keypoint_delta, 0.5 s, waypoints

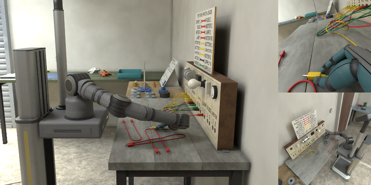R 94 490 1415, -77 53 35, 41 0 91, 2, tips 13 28 104, 14 48 105, 5 37 62. Base. Camera 499, 0 21 98, 100 0 0

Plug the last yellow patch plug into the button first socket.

R501499501502500504498500496t501513495i502488495m500500494
